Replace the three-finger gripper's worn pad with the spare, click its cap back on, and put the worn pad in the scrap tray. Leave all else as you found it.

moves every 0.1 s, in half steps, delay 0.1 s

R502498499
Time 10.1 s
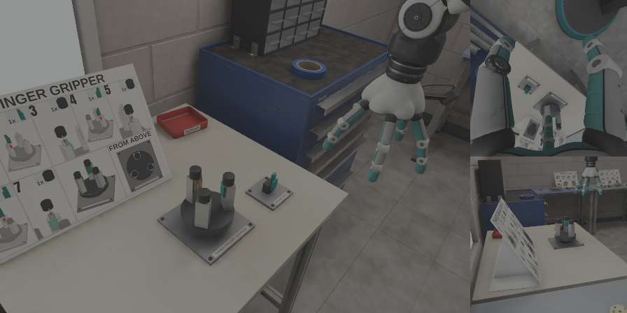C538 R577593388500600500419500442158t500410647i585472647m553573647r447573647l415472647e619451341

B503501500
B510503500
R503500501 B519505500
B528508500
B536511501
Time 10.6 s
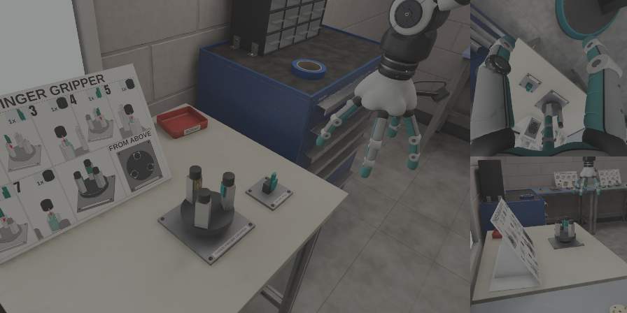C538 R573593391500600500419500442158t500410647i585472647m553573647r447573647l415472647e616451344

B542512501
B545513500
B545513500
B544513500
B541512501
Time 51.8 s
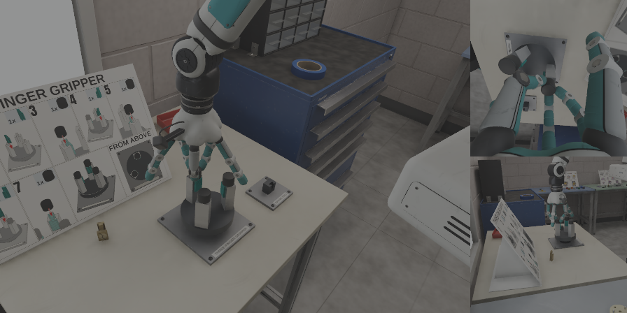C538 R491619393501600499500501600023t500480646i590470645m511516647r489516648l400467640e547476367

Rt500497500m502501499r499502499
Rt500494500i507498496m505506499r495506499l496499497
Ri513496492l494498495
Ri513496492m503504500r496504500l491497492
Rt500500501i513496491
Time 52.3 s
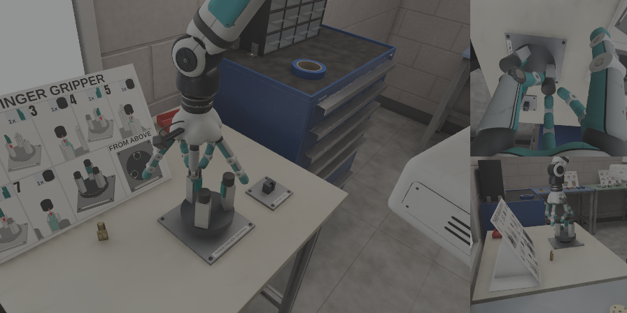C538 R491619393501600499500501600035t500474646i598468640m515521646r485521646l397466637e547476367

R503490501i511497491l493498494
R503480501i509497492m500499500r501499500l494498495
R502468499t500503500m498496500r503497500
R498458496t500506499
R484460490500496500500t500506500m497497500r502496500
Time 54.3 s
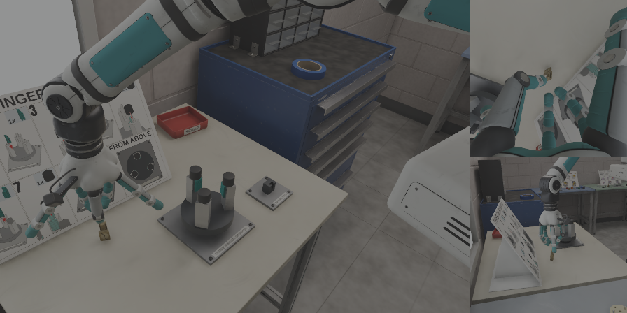C538 R445632371500600500462500593022t500481646i613463629m511516646r489516647l388464630e527510354

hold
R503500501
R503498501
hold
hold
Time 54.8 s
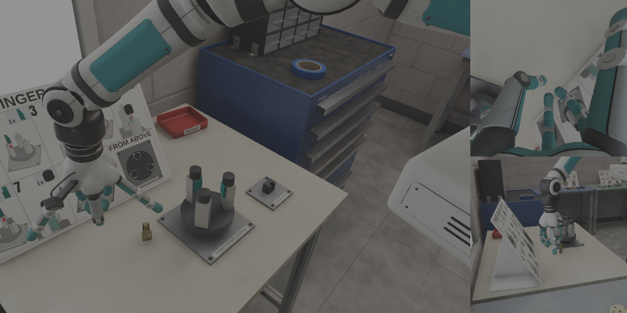C538 R445633371500600500462500592022t500481646i613463629m511516646r488516647l388464630e527511354

R512496501500502500500
R521496501500504500500
R530496502500510500500
R540494504500518500500
R550494506500526500500
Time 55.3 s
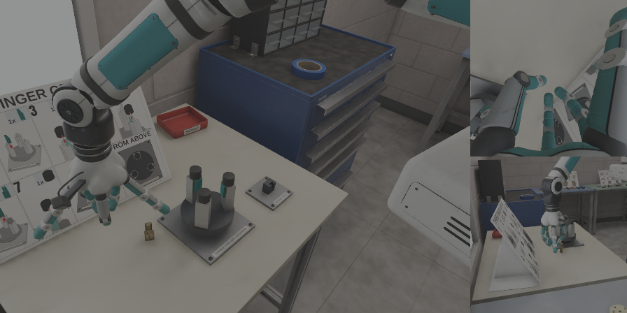C538 R449633371500600500467500595022t500481646i613463629m511516646r488516647l388464630e528507355

R557492506500530500500
R561492505500530500500
R556494505500530500500
R547498505500524500500
R536500504500518500500
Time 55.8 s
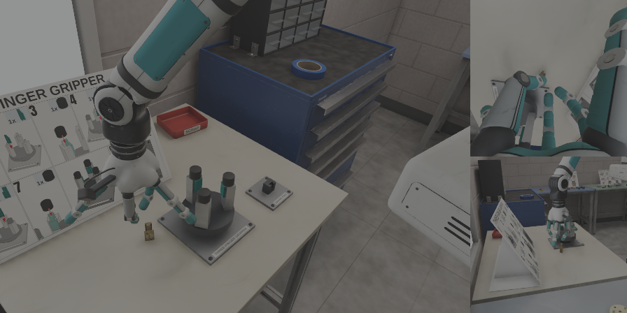C538 R464632373500600500495500600022t500481646i613463629m511516646r488516647l388464630e532495356

R525504501500512500500
R516504501
R507504501
R503500501500500500500
hold
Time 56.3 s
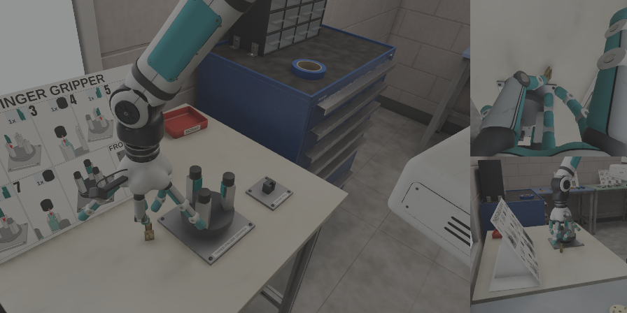C538 R468633374500600500502500600022t500481646i613463629m511516646r488516647l388464630e533493357

hold
R504502498
R503510496
R503520496
R502526499
R502526499
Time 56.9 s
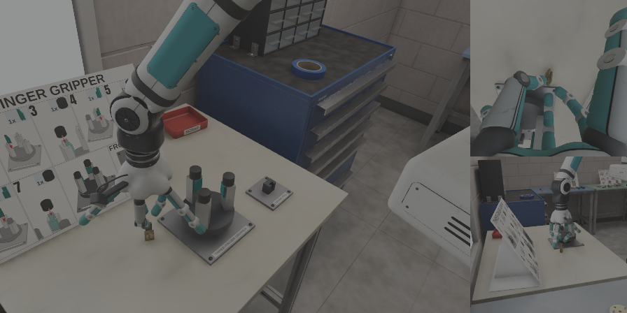C538 R468637373500600500502500600022t500481646i613463629m511516646r488516647l388464630e532495357

R504520500t500501500m500499500r501499500
R504514500t500505500m498496500r503496500
R502508499
Rt500505500m497496500r503496500
Rt500505500m497496500r503496500
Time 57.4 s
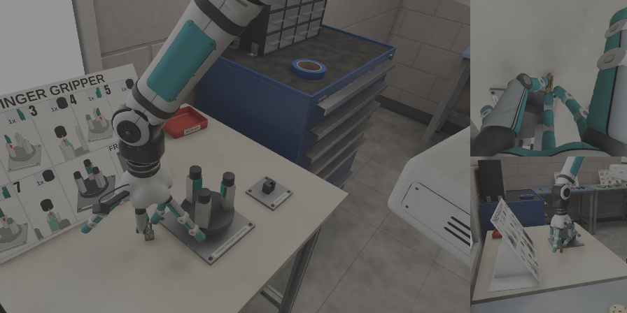C538 R468642373500600500502500600015t500485646i613463629m510513647r491513647l388464630e531499358

Rt500505500m497496500r503496500
Rt500505500m497496500r503495500
Rt500500499m496496500r501499500
Rt500503498i499500501m498498498r503497498l499500499
R503498501t500507496i497501503m497496496r504495496l501501501
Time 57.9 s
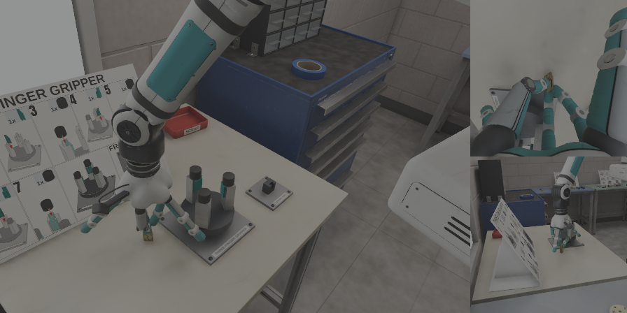C538 R468641373500600500502500600008t500488647i613463629m507509648r492510648l388464630e531499357

R503490501t500510494i494502505m496494494r506493494l505502504
R503476501t500509495i493502506r505493495l507502506
R502456499t500509495i494502505l506502505
R504438498i494502505l504501503
R504418498i494502505l503501502
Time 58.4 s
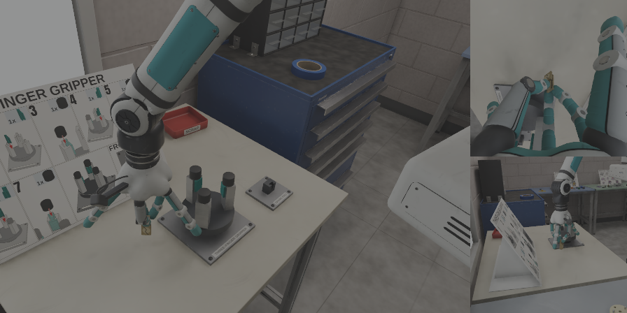C538 R468635373500600500502500600006t500490646i605466636m507509646r494509647l397467638e532495357

R504404503500498500500i494502504
R505398513503488501500i497501502m495494496l502500501
R505400527504478503500l503501502
R506412542506472504500i497501502l504501502
R506430555508468503500
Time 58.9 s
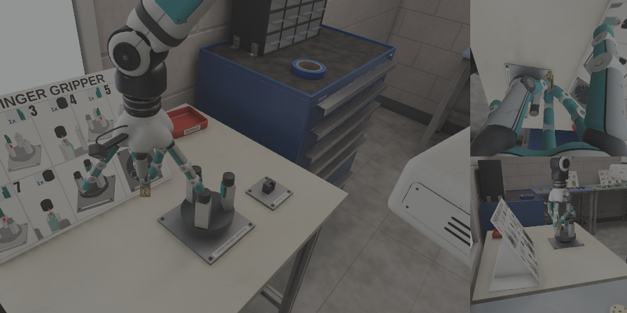C538 R469609378497600502490498599006t500490646i600468640m507509646r493509647l401468640e541478356

R508448568508464503500r504492495l503501502
R508460577508464503500l504501502
R509472583508466503500
R508480586509466504500
R509490588511464503500l502501501
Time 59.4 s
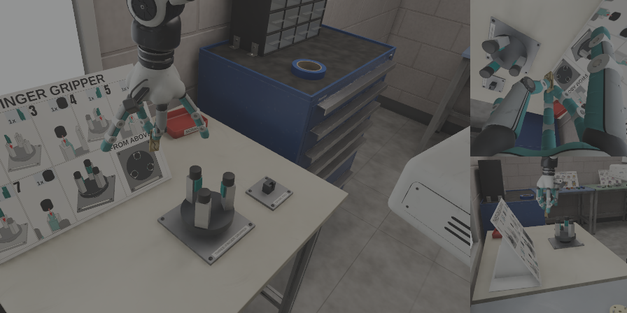C538 R470598398493599508458490590006t500490646i597468642m507509646r493509647l407470644e548471362

R511498587511464503500l503501501
R511504587510466502500
R509508588512466501500
R509512588512466501500
R510514585513466503500
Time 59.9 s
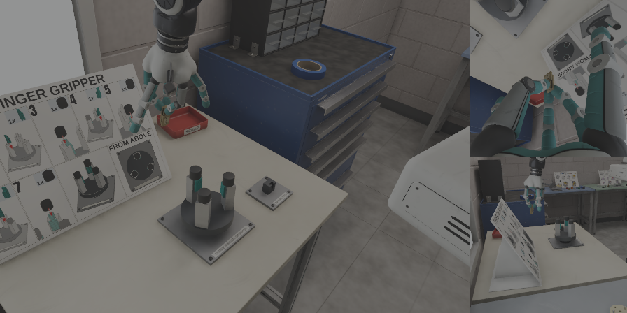C538 R472599423487598514431481569006t500490646i597468642m507509646r493509647l410471645e550475372

R509518583513466503500
R511522582513466500500
R509524583513466500500
R509526583513466500500
R509530583515466499500
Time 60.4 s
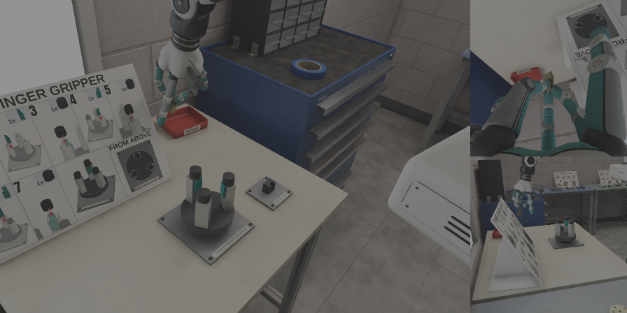C538 R473605447481596520412475541006t500490646i597468642m507509646r493509647l411471645e551483383

R510532580515466499500
R511534578515466499500
R510536576515468499500
R509542574516468496500r503492496
R508546572516468496500
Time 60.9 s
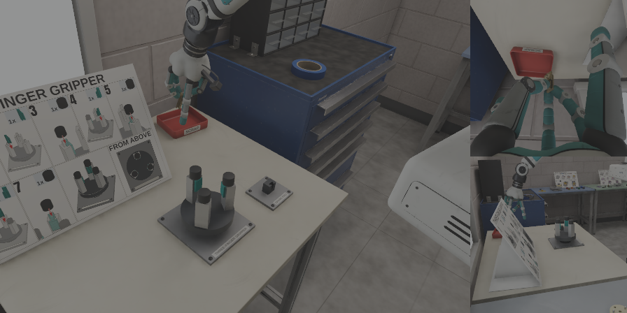C538 R475616469476594526404474507006t500490646i597468642m507509646r493509647l411471645e551497394

R506548564514472497500
R508546554511478499500
R507540539509486500500
R505532522
R502522508503498501500
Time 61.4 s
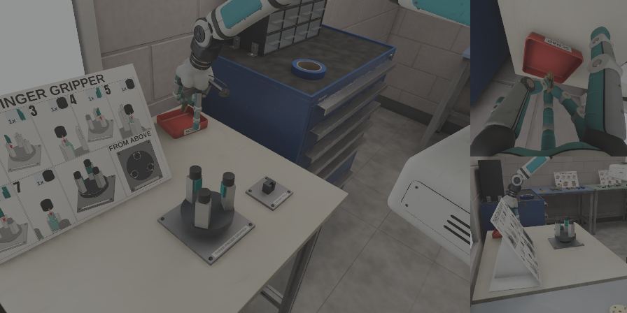C538 R476628484473592529404477484006t500490646i597468642m506509646r493509647l410471645e552516401

R502512504
R503504501
Rm497493496
hold
hold
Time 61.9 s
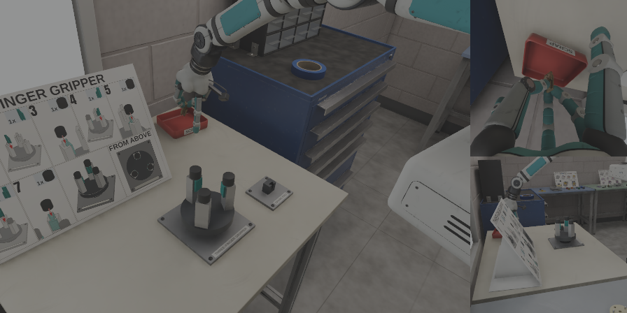C538 R476631485472591530404477484006t500490646i597468642m507509646r493509647l411471645e552521402

R502504499
R502512499
R504524498
R504530500
R504530500
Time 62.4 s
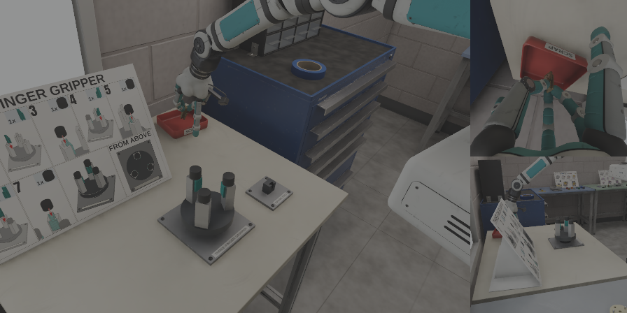C538 R476635485473591530404477484006t500490646i597468642m507509646r493509647l410471645e552524402

R502526499
R502518499
R504508498t500507497m497495498r503495497
R504502498t500502499m499498499r501498499
Rt500499500m501500500r500501500
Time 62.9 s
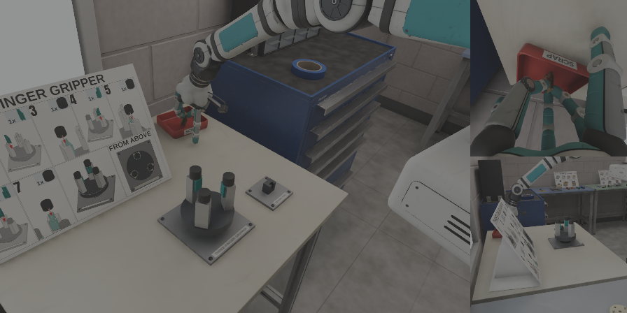C538 R476641485472591530404476484006t500490646i597468642m507509646r493509647l411471645e552530402

R504504498m501500500
Rt500499500m501501500r499501500
Rt500499500
Rt500497500m502503500r498503500
Rt500494500i505498496m503505500r497505500l492498496
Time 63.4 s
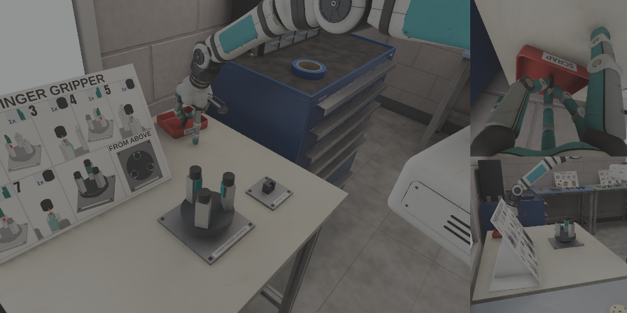C538 R476642485473591530404477484010t500488647i597468642m508510647r492511647l411471645e552531402

Ri509497493l485495491
Rt500496500i513496490m502503500r498503500l484495490
Ri511497491l486495490
Ri508498493l490497492
Rl493498494
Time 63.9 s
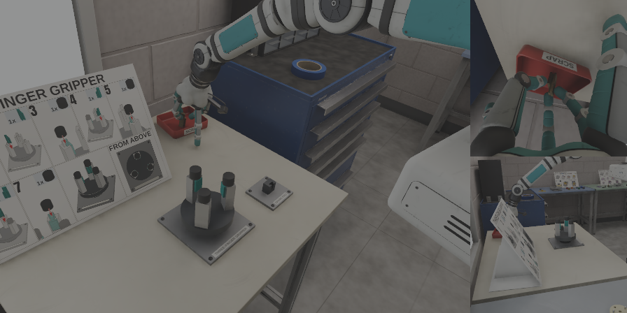C538 R476641485473591530404477484021t500482647i609465632m511515646r489515647l393465634e552531402

Ri503499498
hold
hold
R504488498t500496500m502503500r498503499
R504476498t500493500m504506500r496505499
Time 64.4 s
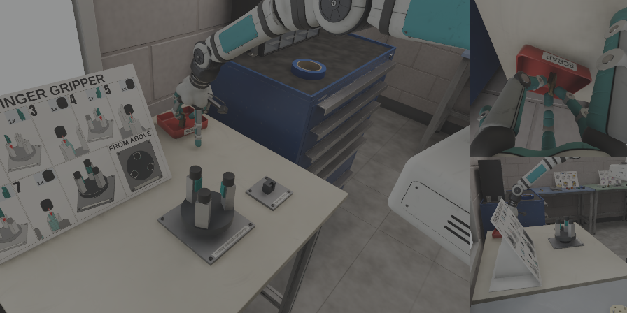C538 R476641485473591530404477484021t500482647i613464629m511515646r489515647l388464630e552531402

R505458497t500490500m506508500r494508500
R508442494t500489500m507509500r494509500
R513424486m505507500r495508500
R521418480t500495500r497505500
R527432473
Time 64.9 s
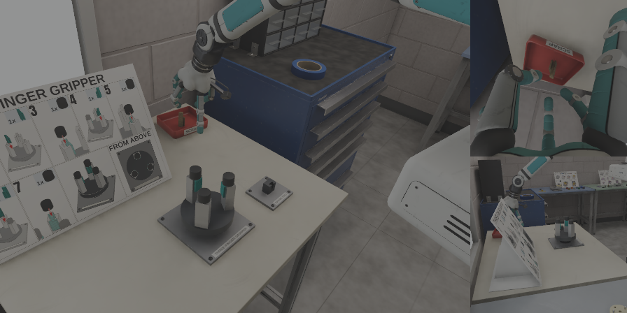C538 R478627483472591530404476483046t500468646i613464629m518525646r482525646l388464630e553516401

R531454468
R527472473
R518486482
R511496490
hold
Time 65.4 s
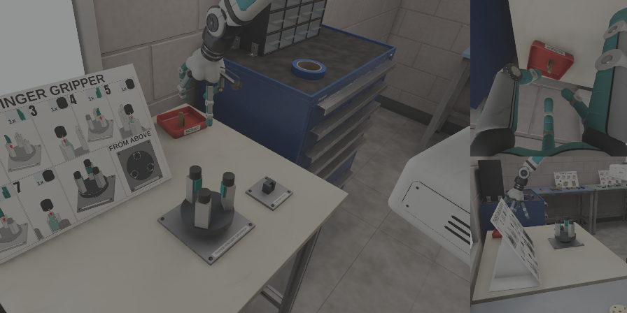C538 R483618477472591530404476484049t500467647i613464629m519526646r481527646l388464630e556498398

hold
hold
hold
hold
hold
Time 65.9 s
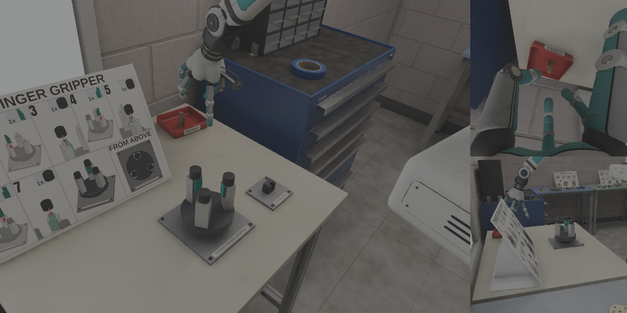C538 R484618477472591530404477484049t500467647i613464629m519526646r481527646l388464630e556498398

hold
hold
hold
hold
hold
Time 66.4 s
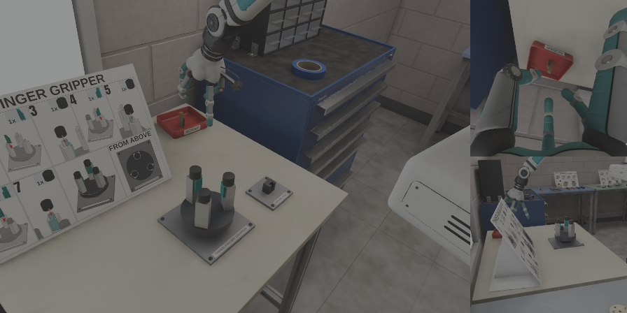C538 R484618477472591530404477484049t500467647i613464629m519526646r481527646l388464630e556498398

done
